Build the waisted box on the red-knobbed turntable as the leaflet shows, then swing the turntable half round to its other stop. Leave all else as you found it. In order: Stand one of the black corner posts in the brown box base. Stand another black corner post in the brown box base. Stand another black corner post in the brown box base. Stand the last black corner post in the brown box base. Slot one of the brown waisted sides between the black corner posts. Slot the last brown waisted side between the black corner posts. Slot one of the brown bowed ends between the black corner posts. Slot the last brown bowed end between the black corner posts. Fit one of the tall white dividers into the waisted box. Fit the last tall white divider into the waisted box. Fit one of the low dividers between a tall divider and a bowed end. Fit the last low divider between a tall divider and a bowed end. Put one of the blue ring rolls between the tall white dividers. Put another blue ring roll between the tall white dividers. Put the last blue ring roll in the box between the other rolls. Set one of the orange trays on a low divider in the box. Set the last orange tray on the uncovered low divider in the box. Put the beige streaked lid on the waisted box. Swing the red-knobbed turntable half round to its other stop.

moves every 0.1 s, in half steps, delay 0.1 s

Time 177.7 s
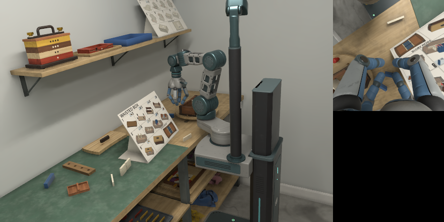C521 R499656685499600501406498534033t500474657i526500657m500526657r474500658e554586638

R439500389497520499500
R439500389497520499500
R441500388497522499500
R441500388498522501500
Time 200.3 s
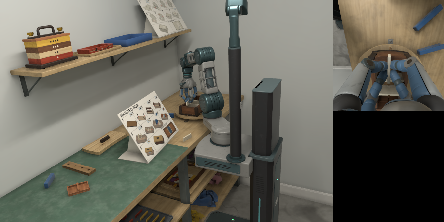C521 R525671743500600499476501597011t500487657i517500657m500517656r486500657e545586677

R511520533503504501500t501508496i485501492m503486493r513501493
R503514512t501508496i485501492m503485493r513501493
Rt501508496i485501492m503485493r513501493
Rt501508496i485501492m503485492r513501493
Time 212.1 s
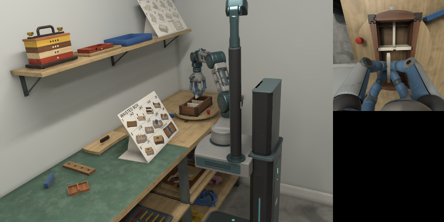C521 R544669770499600499480501598012t500485656i516500657m500516657r485500657e563602701

R515526563
R507528535
R502518515
R500508504
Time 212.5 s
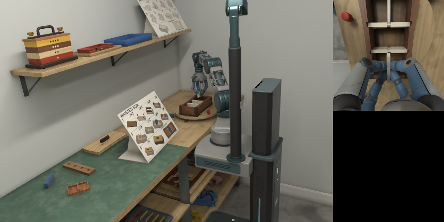C521 R547674779500600499479501598012t500485656i516500657m500516657r485500657e561609709

hold
R500500500502500499500
R500500500
hold
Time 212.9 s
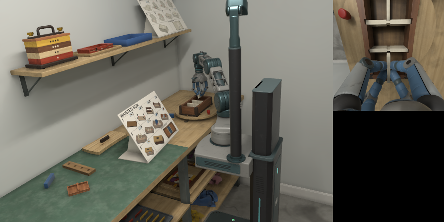C521 R547674779500600500479500598012t500485656i516500657m500516657r485500657e561609708

hold
hold
R498504497
R498508497
R499508498
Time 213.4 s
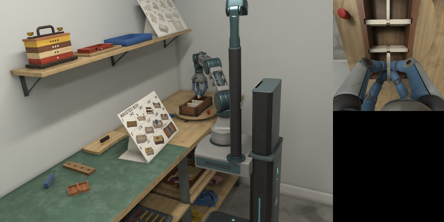C521 R546675779500600500478500598012t500485656i516500657m500516657r485500657e560609708

R501508502
R502510503
R502510503t500507497m499485492r516500491
R501510502
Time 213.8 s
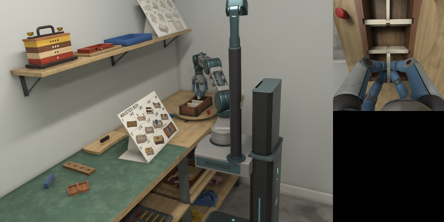C521 R547677779500600500478500598012t500485656i516500657m500516657r485500657e561609708

R499512498
R499512498
R499510498
R499512498
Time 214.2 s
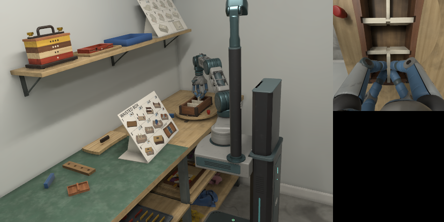C521 R546679779500600500478500598012t500485656i516500657m500516657r485500657e561609708

R500510500
R500512500e505508501
R499512498
R500510500
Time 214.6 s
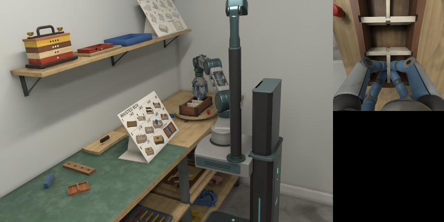C521 R546682779500600500478500598012t500485656i516500657m500516657r485500657e561611709

R498508501
R498510501
R499512498
R499512498
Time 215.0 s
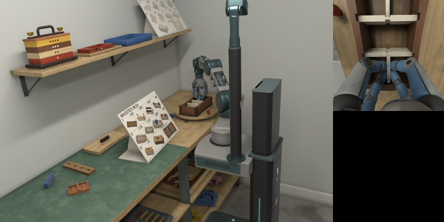C521 R546684779500600500478500598012t500485656i516500657m500516657r486500657e561611709

R500512500
R500510500
R502508499
hold
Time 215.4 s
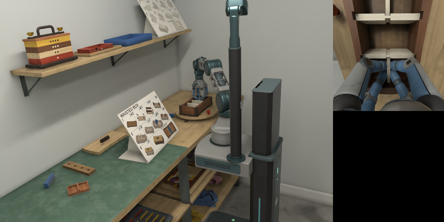C521 R546686779500600500478500598012t500485656i516500657m500516657r486500657e561611709

hold
R500500500
hold
Rt500505498i490500496m499489495r512500494
Rt500502499i497500498m500496498r504500498
Rt500499500i501500500m500501500r499500500
Rt500497500i503500500m500503500r497500500
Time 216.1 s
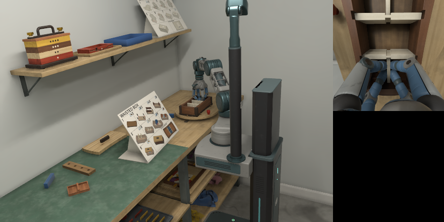C521 R546687779500600500478500598014t500484657i517500657m500517657r484500658e562611709

Rt500496500i504500500m500504500r496500500
hold
hold
Rt500499500r497500500
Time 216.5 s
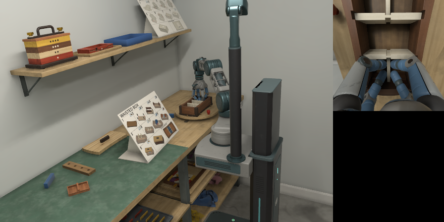C521 R546687779500600500478500598021t500480657i520500657m500521657r481500658e562611709

R500494500t500499500m500501500
R500464500
R495434499502504499500t500493501i506500501m500506500r494500500
R471430487506518499500t500486501i514500501m500514500r486500500
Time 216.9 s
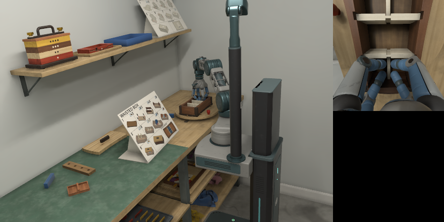C521 R547682779500600500479500598024t500479657i521500657m500522657r478500658e561609708

R444446473509532499500i513500500
R415468461513548499500r492500500
R399486454517558501500e459464445
R393496451520562502500e457472444
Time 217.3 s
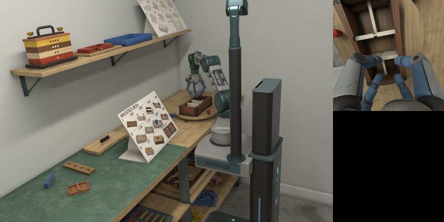C521 R533672773502600508506492599050t500466658i534500657m500535657r466500658e554601698

R394498450521564504500
R390500450521564508500
R390504450521562511500
R395512451522560513500
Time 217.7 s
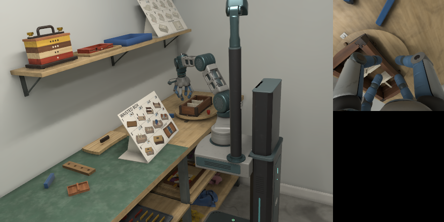C521 R510672763505597522550479584051t500465658i535500657m500535657r465500658e543597688

R400522455522558513500
R417540464516546511500
R441554473512534509500
R467552485509520506500e477522497
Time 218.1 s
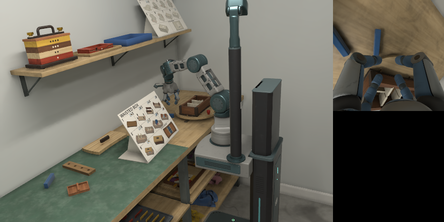C521 R491678755507594533579475556051t500465658i535500657m500535657r465500658e532599684

R483538492505510504500
R495520496
hold
hold
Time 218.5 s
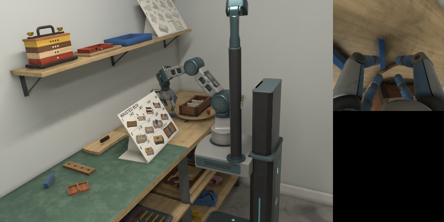C521 R488685753508593535583475549051t500465658i535500657m500535657r465500658e530601684

hold
hold
R488520503
R475540506
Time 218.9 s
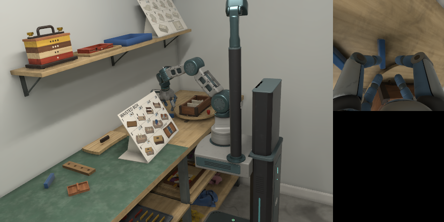C521 R487686754507593535583475549051t500465658i535500657m500535657r465500658e530602685

R474554507
R482554504500500500500
R494548501
R498536501
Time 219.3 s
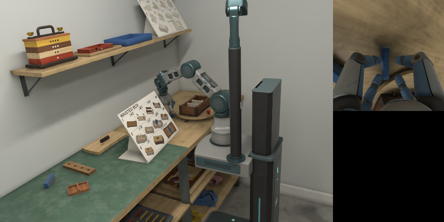C521 R483697755508593535583475549051t500465658i535500657m500535657r465500658e524607688

R500520500
hold
Rt500499500
Rt500505500i496500500m500495500r505500500
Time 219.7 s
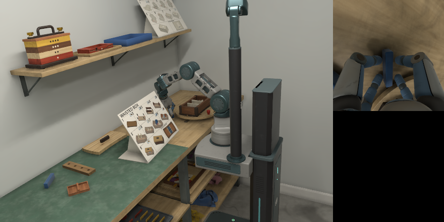C521 R483700755508593535583475549051t500466658i535500657m500535657r466500657e524608688

hold
R500502500t500505500i496500500m500495500r505500500
Rt500505500i496500500m500495500r505500500
Rt500505500i496500500m500495500r505500500
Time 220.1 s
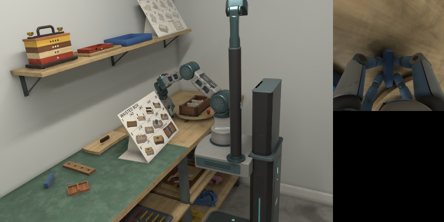C521 R483700755508593535583475549039t500472658i530500657m500530657r471500657e524608688

Rt500505500i496500500m500495500r505500500
Rt500505500i495500500m500498500r502500500
Rt500502499i497500499m500497499r504500499
Rt500504497i493500497m500492496r508500496
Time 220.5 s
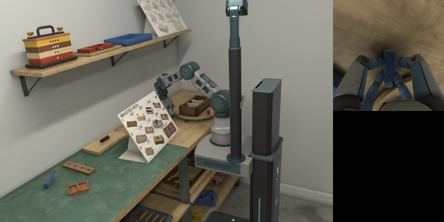C521 R483700755508593535583475549033t500476658i528500658m500527658r474500658e524608688

Rt500507496i489500495m500487494r513500494
hold
R500492500m500490496
R500480500
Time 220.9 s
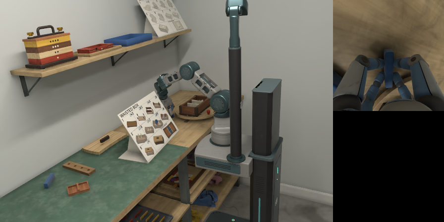C521 R483699755508593535583475549029t500477657i526500656m500525656r476500657e524608688

R503458501
R505434501
R511410503500502500500
R519396505500504500500
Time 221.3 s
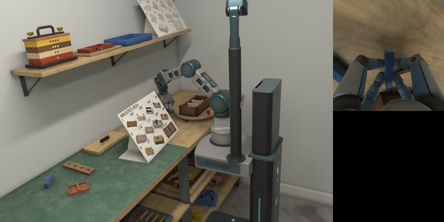C521 R484686755508593535583475549029t500477657i526500656m500525656r476500657e527603686

R543402509499508498500
R568418515499514498500
R590448520500518500500
R605474523500520500500e558486502
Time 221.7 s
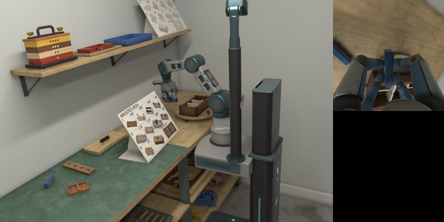C521 R500669758511593534588475540029t500477657i526500656m500525656r476500657e534596683

R613492525499520498500e561494505
R612498526499520498500
R608502523500520500500
R605504523500520500500
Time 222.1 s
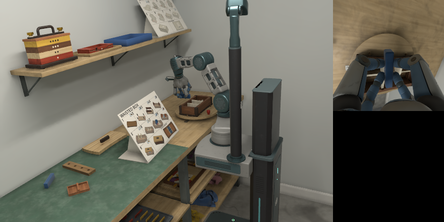C521 R521668763515594532593475529029t500477657i526500656m500525656r476500657e547594684

R599512519500518500500
R579520518500514500500
R548526510502508499500
R521528504
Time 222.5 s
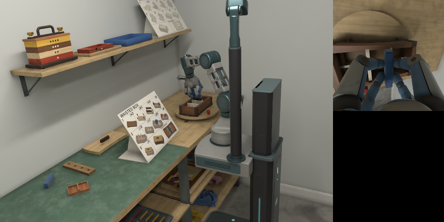C521 R538672766519594530595475519029t500477657i526500656m500525656r476500657e555594685

R503518501499502498500
R500506500
R500500500500500500500
hold
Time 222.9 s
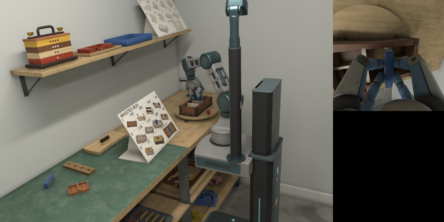C521 R538675766519593530595475518029t500477657i526500656m500525656r476500657e555595686

hold
R498502501500498500500
R500504500500496500500
R502506499501496502500
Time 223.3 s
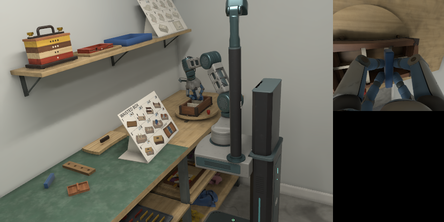C521 R538675766519593530595475520029t500477657i526500656m500525656r476500657e555595686

R502508499
R500508500
R498510501
R500510500
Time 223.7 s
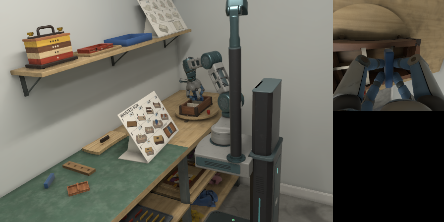C521 R538677766518593531595475520029t500477657i526500656m500525656r476500657e556595686

R502510499
R500510500
R500510500
R500510500
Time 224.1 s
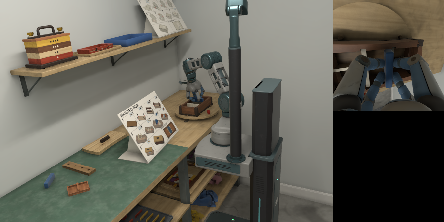C521 R538679766518593531595475520029t500477657i526500656m500525656r476500657e556595686

R500510500
R500510500i491499496m499491496r511499495
R500510500i491499496m499491497r511499495
R500506500
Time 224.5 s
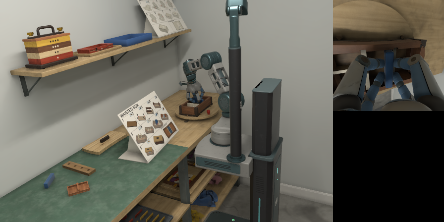C521 R538681766518593531595475520029t500477657i525500656m500525656r476500657e556596687

hold
hold
R503502505t500505498i493499497m499493497r509499496
R506502510t500503498i495499498m499495498r507499497
R507500512t500501499i498500499m500498499r502500499
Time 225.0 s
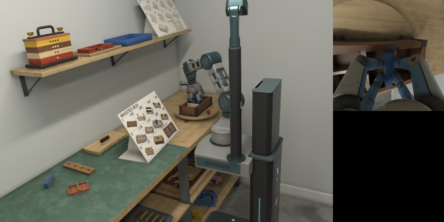C521 R539682767518593531595475520029t500476657i525500656m500525656r476500657e555596687

R506498510t500499500i501500500m500501500r499500500
R508498509t500497500i503500500m500503500r497500500
R508500509500500500500t500494500i505500500m500505500r495500500
R508504509497500502500t500492501i507500501m500507501r493500501
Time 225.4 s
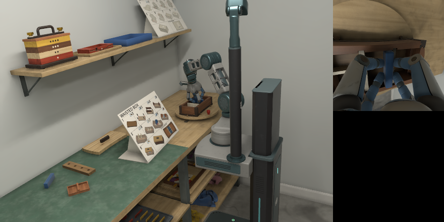C521 R539681768518594530595475521034t500474656i528500656m500527657r473500657e556596688

R507508507490500506500t500493501m500505501r493500501
R507512507485500509500t500495501i502500501r494500501
R507516507480500513500t500499500
R504518507476500515500t500501500
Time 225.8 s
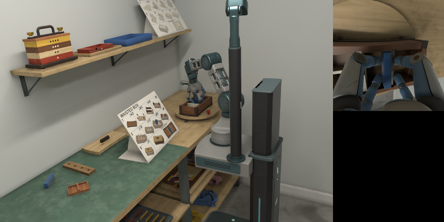C521 R540683769513597522596482522048t500466657i533500657m500532657r466500658e557599693

R506520506474500516500t500502499i497500499m500496499r504500499
R505520504479500515500t500504499i494500498m500493498r508500498
R505518504482500513500e523530533
R504512502486500508500r507500498
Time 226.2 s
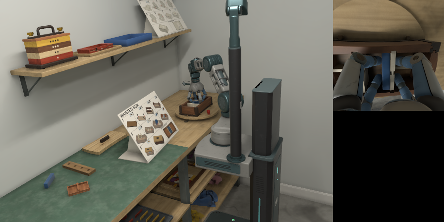C521 R540687769503600506597496524044t500467657i531500657m500530657r466500657e561604700

R504510502491500505500t500502499i498500499m500498499r505500498
R500508500495500503500t500501500i499500500m500499500r502500500
R498506497t500499500i502500500m500502500r499500500
Rt500497500i504500500m500504500r496500500
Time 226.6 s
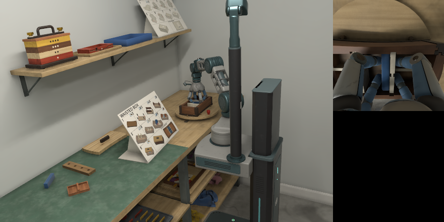C521 R540688769500600500597500524044t500466657i530500656m500530657r466500657e562606702

R499502498t500495500i506500500m500506500r495500500
R500494500t500493500i509500500m500510500r494500500
R502486499t500496500i507500501m500508501r496500500
R500476500i504500501m500505501
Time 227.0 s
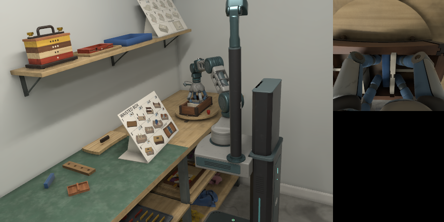C521 R540688769499600500597500524059t500460657i538500657m500538657r461500657e562605702

R500470500
R500468500
R499466498
R499470498
